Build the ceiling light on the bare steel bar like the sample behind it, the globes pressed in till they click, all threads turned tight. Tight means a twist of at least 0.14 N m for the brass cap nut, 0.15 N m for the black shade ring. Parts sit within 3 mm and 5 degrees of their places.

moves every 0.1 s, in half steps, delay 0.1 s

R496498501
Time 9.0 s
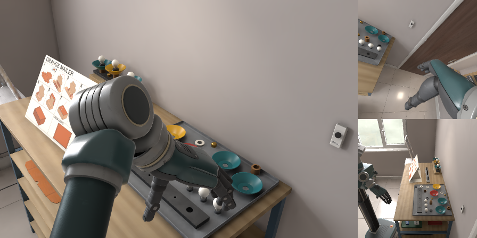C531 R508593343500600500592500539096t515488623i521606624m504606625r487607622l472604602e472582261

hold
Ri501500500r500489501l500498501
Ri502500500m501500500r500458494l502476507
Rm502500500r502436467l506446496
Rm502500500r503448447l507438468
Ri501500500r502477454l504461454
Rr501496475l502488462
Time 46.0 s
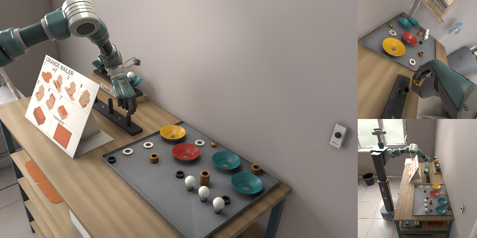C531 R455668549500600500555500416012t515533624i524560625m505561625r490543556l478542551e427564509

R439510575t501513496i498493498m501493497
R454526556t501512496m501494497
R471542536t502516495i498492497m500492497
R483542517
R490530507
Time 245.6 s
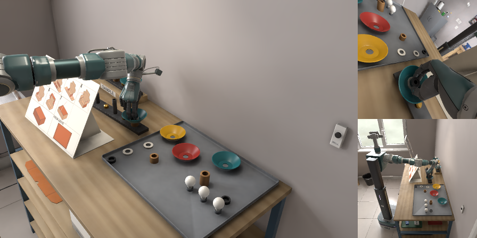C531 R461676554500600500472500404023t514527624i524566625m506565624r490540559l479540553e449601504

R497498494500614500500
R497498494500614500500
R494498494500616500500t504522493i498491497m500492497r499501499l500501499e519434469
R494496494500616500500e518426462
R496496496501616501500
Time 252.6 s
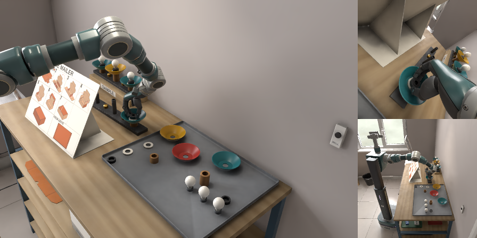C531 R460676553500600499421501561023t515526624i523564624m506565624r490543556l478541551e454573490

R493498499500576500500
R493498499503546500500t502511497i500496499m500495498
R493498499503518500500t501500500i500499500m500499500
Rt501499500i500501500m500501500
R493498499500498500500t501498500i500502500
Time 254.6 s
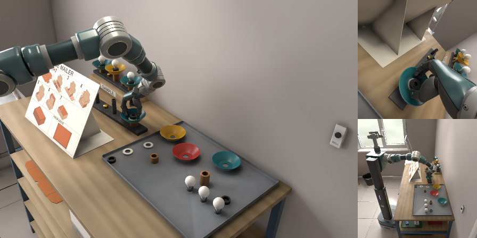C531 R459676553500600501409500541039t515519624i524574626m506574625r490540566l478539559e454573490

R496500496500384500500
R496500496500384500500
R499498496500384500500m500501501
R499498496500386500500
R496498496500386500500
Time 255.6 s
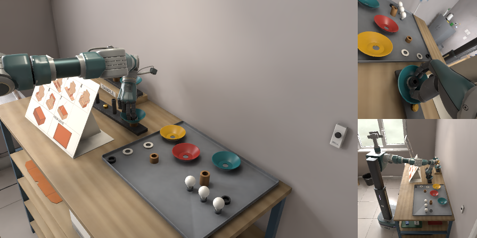C531 R459676553500600500511500401040t515519624i524573626m506574626r490540566l478539559e450599503

R500498497501386501500
R499498496500400500500t500501500i500499499m500499499
R499498496500424500500t500507499i500496499m500496498r500500499e511466477
R499500496501454501500t500502500i500498500m500498500r499500500
R499500499501480501500t500504500i500498500m500498500r500500499
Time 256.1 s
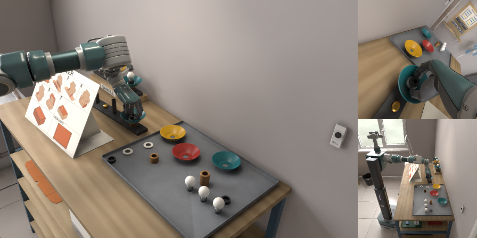C531 R459676553500600499583500444034t515522624i524571625m506571624r490540566l478539559e453588497

Rt501512498i499494499m500494499r500501498l501500498
Rt500499500i500501500m500501500r500500501l501500501
R497498497m500502501r500500501
R500498497t499491501i501505501m500506501
R506498497
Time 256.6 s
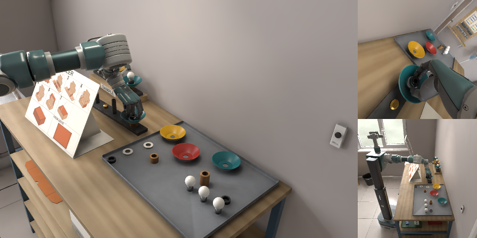C531 R459676553500600500586500448033t515524624i523571625m506571625r490540566l479539560e453586496

R507498498t500504501i500496500m500495500
Rt500506500m500495500
R500498497i500494500m500495500
hold
Rt501507498i500498499m500498499r500500499l500500499
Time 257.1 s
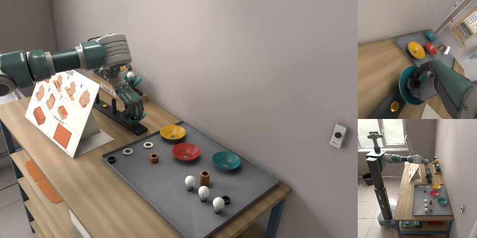C531 R460676553500600500586500448029t515524625i524568626m506568625r490540566l479539560e453586496

Rt501514497i499495498m500495498r500500497l500500497
Rt502522493i499491497m500491496
Rt502522494m500491497r500500497
Rt502522493i499490497m500491497r500500497l501500498
Rl501501498
Rr500500497l501501498
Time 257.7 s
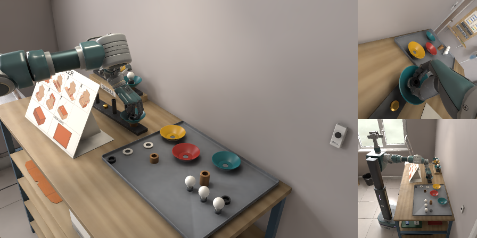C531 R460676553500600500586500448023t515527624i524566625m506565624r490540562l479540556e453586496

Rr500500497l500500498
R501498496501512499500i498491498l500500498
R501498496501532499500r500501497l500500498
R500498497500560500500
R500498497500590500500l500501498
R499498496499610499500
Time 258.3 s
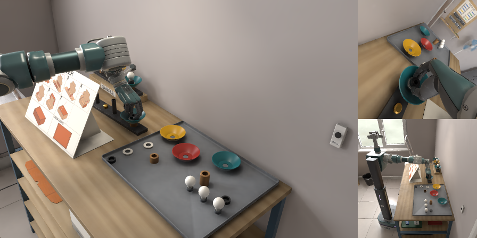C531 R460676553500600500572500430023t514527624i524566625m506565624r490541558l479540553e453590498

R497498494499616499500t504522493r499501499
R497496494500616500500
R496496496500616500500
R494498494500616500500r500501499l500501499
R494498494500616500500
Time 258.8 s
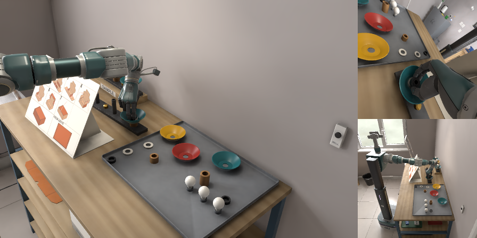C531 R460676553500600500479500402023t514528624i524566625m506565624r490542557l478541551e449599503

R494496494500618500500
R496496496499618501500
R494496497499618501500
R493496499500616500500
R493496499501618499500e511422463
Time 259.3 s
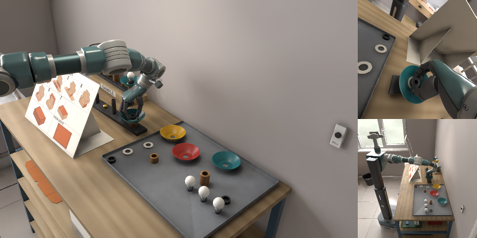C531 R460677552500600499405500470023t514528624i524566625m506565624r490542556l478542551e453590498

R493496499500618500500
R494496500501618501500
R497496500500618500500
R497496500500604500500
R496496499501578499500t504522493m499492497r500501500
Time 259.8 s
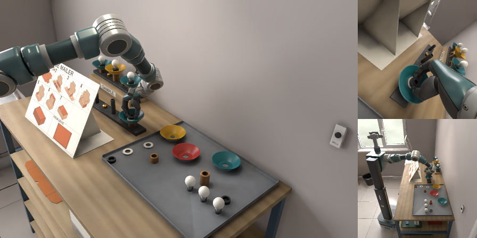C531 R459677553500600499427500568023t514528624i524566625m506565624r490542556l478542551e454570488

R496496499501548499500t502511498i499495499m500496499
R496496501500522500500t501500500i500499500m501500500r500499500
Rt500499500i500501500m501501500r500499500
R497498500t500499500i500502500m500502500
Rt500499500i500503500m500503500
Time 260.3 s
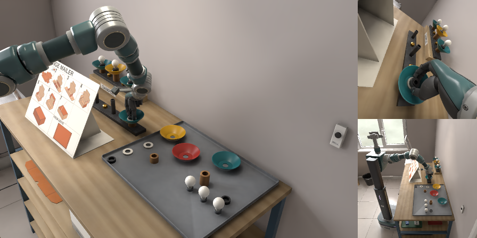C531 R459676553500600500459500591026t514525624i524566625m507566625r490542556l478542551e453565483

Rt501499500i500504500m500503500
Rt501495499i500505500m500506500r500499504l500498503
Rt501495499i500504500l500499503
Rt501496500i500503500r500499507l501498506
Rt500499500m500502500l501499503
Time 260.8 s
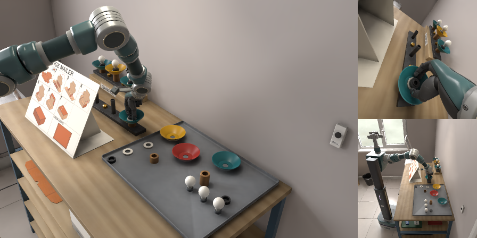C531 R459676553500600500459500591036t515521624i524572625m507572625r490541559l478541553e453565483

Rr500499504l501498503
Rt500501500r500500502l501499503
R497498497500488500500r500500502
R497498497500468500500r500500502l500500502
R497500500501440499500
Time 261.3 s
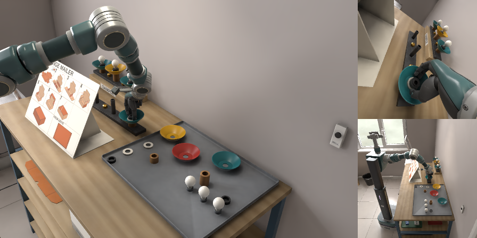C531 R459676553500600500456500590039t515520624i524574625m507574625r490540564l479539558e453565484

R497500500503410500500l500500501
R497500497501392501500
R499500496500386500500
R497500497500384500500
R497498497500384500500
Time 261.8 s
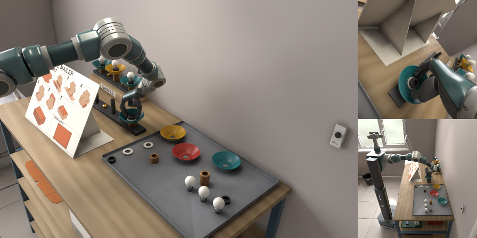C531 R459676553500600501405500531039t515520624i524574625m507574625r490540566l479539559e454577493

R499498496500384500500
R500498494500384500500
R499500496499384499500
R497498497501386499500
R496498499501384499500
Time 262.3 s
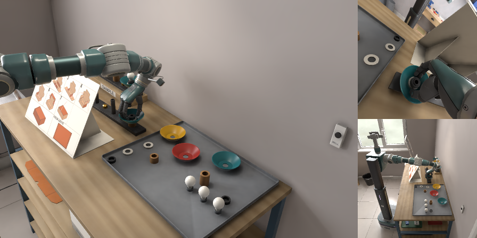C531 R459677552500600500426500432039t515520624i524574625m507574625r490540566l479539560e451597501

R497496497500384500500
R497498497500384500500
R500498497501384499500
R500498497501384499500
R500498497501384501500
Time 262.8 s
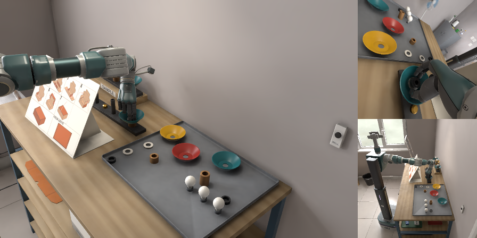C531 R459677552500600500522500403039t515520624i524574625m507574625r490540566l479539560e451597502

R499500496500400500500t500501500
R497498497500424500500t500507500i500497500m499497500r500500499l500501499e510464479
R497500497500454500500t501514498i499493499m499494499r500500497l500500498
R499498499501480501500t502522495i499489498m499490498l501500497
R500500497500496500500t500498500i500501500m500500501r500500501l500500501
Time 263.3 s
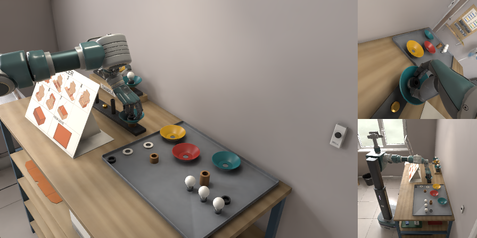C531 R459676553500600500585500447031t515525624i524571625m506571625r490540565l479539559e453586497

Rt499494501
Rt499493501m501504501l500500502
R500498494t500507499i500497500m500497499
R498498493t502518496i499492499m500492498r500500497l500500498
R498498493t500501500i500499500m500498500r500500501l500500501
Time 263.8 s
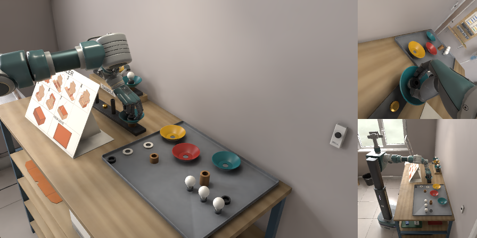C531 R459677552500600500586500449033t515522624i524571625m506571625r490540566l479539559e453586496

Ri500497501m500497501r500500501l500500501
R503498494500512500500t500506499i500499500m500499500r500500501l500500501
R501498496500532500500t501516496i500494498m500494498r500500497l501500498
R499498499500560500500t502525493i499491497m500492496
R499498499499588499500t503524493r500500497l501501497
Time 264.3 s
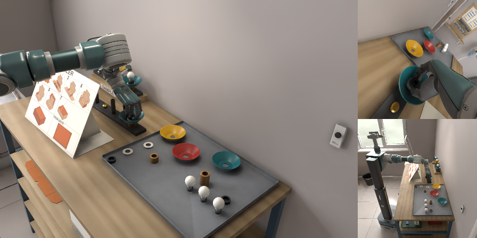C531 R459677552500600500581500441025t514525624i523566625m506565624r490540565l479539559e453587497

R500498497499608499500i499491498m500492497r500500497l501500497
R499498496500614500500r500500497
R499496496500614500500i499490497m499491497r500500497l500500498
R497496494499614499500t505522493r500500497l500500498
R496498496499616499500
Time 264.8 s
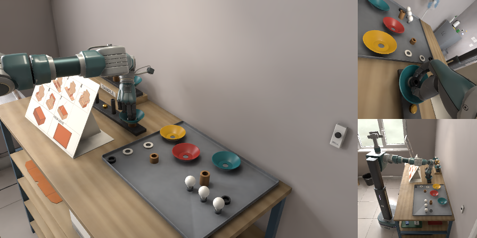C531 R459677552500600500503500400023t513527624i524565625m506564624r490540560l479539555e450598503

R496496496500616500500m500492497r500501497l500501498
R494496494500616500500
R494496494500614500500
R496496496500614500500r499501499l500501499
R496496496500616500500
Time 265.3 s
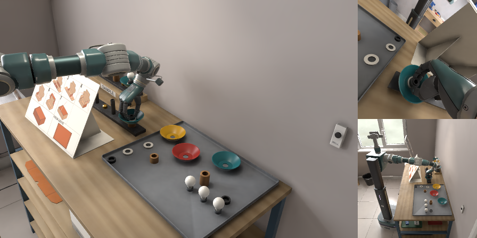C531 R458677552500600500411500455023t515527624i524565625m506564624r491541557l479540552e452590498

R494496497500616500500e509428464
R496496499500616500500i498490497r500502499l500501499
R494496500501616501500
R497496500501616501500
R496496499500602500500
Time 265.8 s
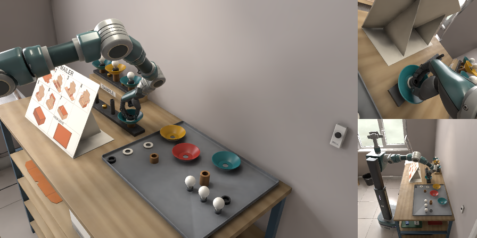C531 R458677552500600500411501545023t515527624i524565625m506563624r490543556l478542551e454574490

R496496499500576500500
R496496501500546500500t502511498i499495499m500496499
R496496501500520500500t502500500i500501500m500499500
Rt502499500m500501500
Rt503499500i500502500
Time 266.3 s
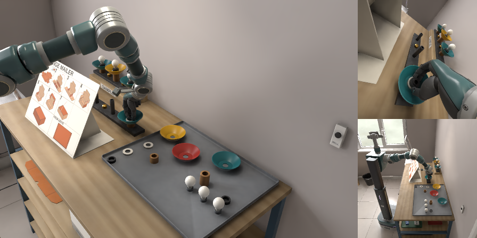C531 R458677552500600499451500587024t513526624i524565625m506565625r490543556l478542551e453565484

Rt502499500i500503500m500502500
Rt502499500i500503500m500503500
Rt502496499i500506500m500507500r500498504l500499503
Rt502496499m500507500r500499504
Rr500498507l501498506
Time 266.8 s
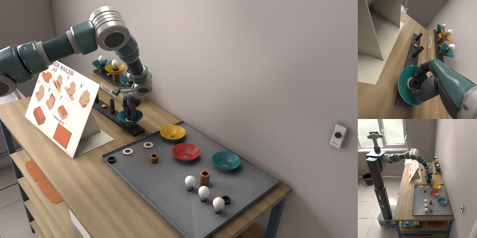C531 R457676552500600500451500587033t515521624i524570625m506568625r490543556l478542551e453565484

R499500499t500499501m500503501l500499503
Rt499501501m500503501r500500504l500500503
Rm500503501r500500502l500500502
R497500500500492500500m500503501r500500502
R497500500500474500500m500504501
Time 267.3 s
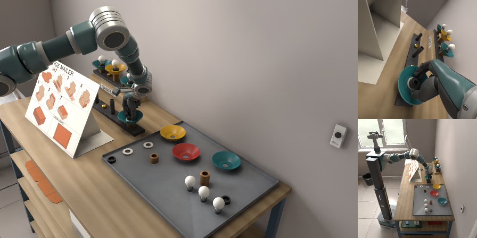C531 R457676552500600500451500587038t515519625i524573625m506572625r490541564l478540557e453565484

R497500500500448500500r500500502l501500501
R496500499501422501500r500499501
R496502499500404500500l500499501
R496502499500398500500l500499501
R497500497500398500500
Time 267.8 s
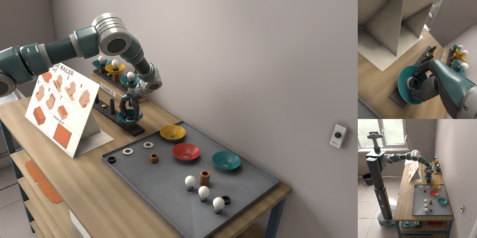C531 R457676552500600501413500550039t515520625i524573625m506574626r490540566l479540559e453572490

R496500496500400500500m500503500
R496500496500400500500
R499500496500398500500
R499500496499410499500t500502500i500501501m501500500
R499500496499432499500t501508498i500498500m500496499r500501499l500500499
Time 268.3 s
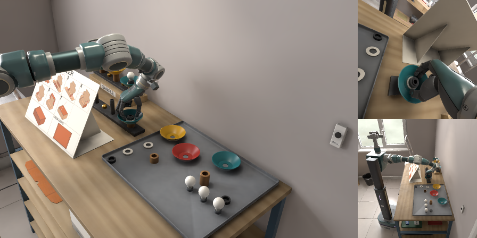C531 R457676552499600501408500462040t515520625i524573625m506575625r490540566l478539560e452590499

R499498496501458499500t501516496i499494499m500492498r500500497l501500497
R499498496501482499500t502523494i499489498m499488497
Ri499490498r500500497l501501497
Rt500491502i500502501m500503502r500500502l500500502
Rt500489502m500505502r500500502l500500502
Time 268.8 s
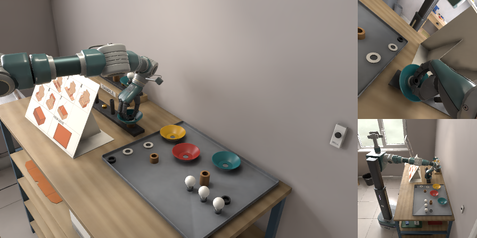C531 R458677552500600500426500433023t515530623i523569625m506567624r490540563l479539557e451596501

R497498494t500486502i500505501m501508502
R500500492t500492500m500505500r500500502l500500501
R501500490t500507500i500495500m500495500l500500501
R500498492500500500500t500508500i500494500m500494500
R499498496t500507500i500494500
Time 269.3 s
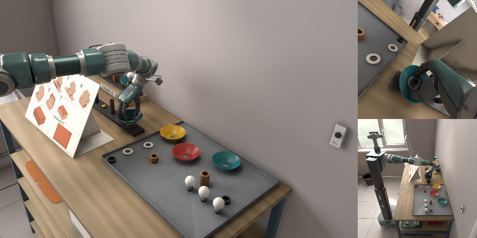C531 R457677551500600500426500433039t515519624i523573626m506574625r490540566l479539559e451595501

Rt500501500
Rt501510497i500495498m500495498r500500498l500500499
Rt502524492i499488496m499489495r500500497l500500498
Rt504536485i498482494m499483493l501500497
Rt504536484i497482494m499484493r500500497
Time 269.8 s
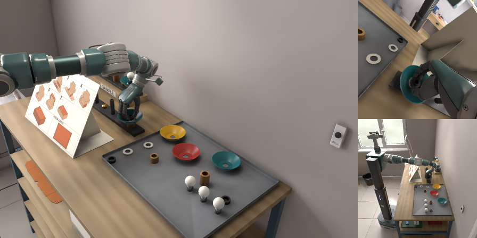C531 R458677551500600500426500433024t515528624i524566625m506566624r490540564l478539558e451595501

Rt505536484i497481493m500483493r500500497l501501497
Rr500500497
Rt505534486i498482494m500485494r500500497l500500498
Rt504530489i498485496m499487495r500500497l500500498
Rt503525491i498487496m499489496l500500498
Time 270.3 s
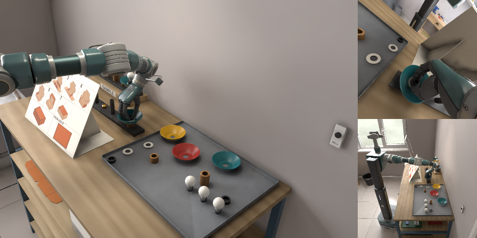C531 R457677551500600500426500433023t515528624i524566625m506566625r491540560l479540554e451595501

Rt503521493i498489497m500491497r500501497l500501498
Rt502517495i498491498m500493498l500501498
Rt502515496i499492498m500494498
R499498496500506500500t502513496i499493498m500495498r499501499l500501499
R499498496500514500500t502513497
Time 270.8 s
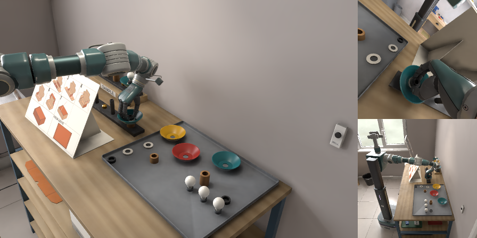C531 R457677551500600500425500433024t515527624i524566625m506566625r491541557l479541551e451595501

R499498496500526500500t502515496m500494498r499502499
R499498496500538500500t504522494i498489497m499491497
R499498496500548500500t505527491i498487496m499488496
R499498496500550500500t507527490m499488495
R497498497500550500500t508526491i498487496m500487495r500501500
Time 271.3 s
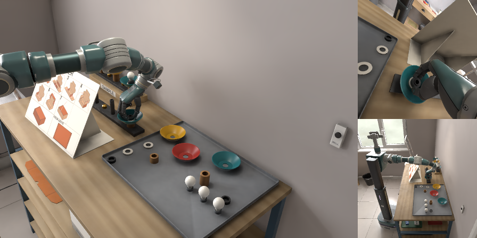C531 R458677551500600499409500459023t511528624i524565625m506567625r490542556l478542551e452591499

R497498497501550499500t509524492i498488496
R497498497501544499500t509523493i498489497m500488496e505480489
R497498500500534500500t506520494i498492497m499489496
R499498501500520500500t507517495i498494498m499490497
Rt507514497i498496499m499492498
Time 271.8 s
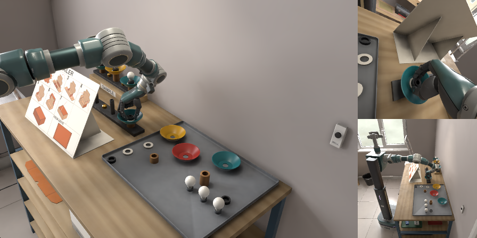C531 R458677550500600499400500495021t513529624i524562625m507568625r490543556l478542551e453583496

R499498501501504499500t508512497i499497499
Ri499497499
Rt506510497i499497499m499493497
Rt503507498i499498499m499495498
R497498500t501502500i500499500m500498500
Rt499500500i500501500m500500501
Rt499499500i500501500m500501500
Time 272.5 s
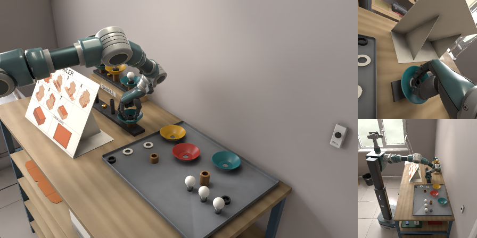C531 R458677550500600500400500498023t516528624i524563625m506569626r490543556l478542551e453582495

R497498500500492500500t500498500i500502500m500502500
R497498500501458501500t500498500i500502500m500503500
R497500500501420501500t500498500i500502500m500502500
R496500499500402500500t500497500i500503500m500502500
R497500497500406497500
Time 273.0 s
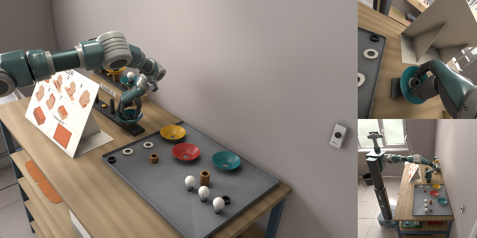C531 R458677551499600501405500469029t515525624i524566625m507572626r490543556l478542551e453588498

R497498497501440499500t499498500
Ri500502500r500499502l500499501
R500498494499496499500t500499500i500502500m500499499r500500504l501497503
Rr500499504l501498505
R499498496500500500500i500501500
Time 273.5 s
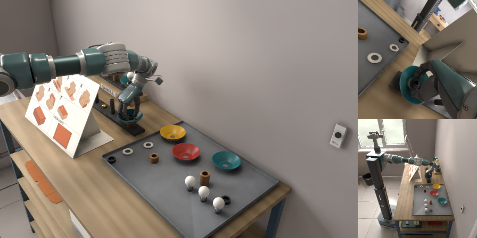C531 R458677551500600500428500431034t515522624i524570625m507573626r490542558l478540552e451595501

Ri500501500r500497504l500500502
Rr500498505l500500502
Rt500503500i500498500m500497500r500499505l500500504
R499498499t500505500i500496500m500495500
R497498500
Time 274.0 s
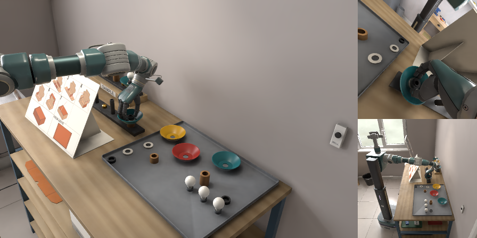C531 R458677551500600500428500431034t515523624i524571625m507571625r490540565l478539557e451595501

Rt500504500i500496500m500496500
Rt500507499m499497499
Rt502521493i499491497m499490496r500500497l501500498
Rt503534486i498485495m499484493
Rt504536484i497485494m499483492r500500497l501500497
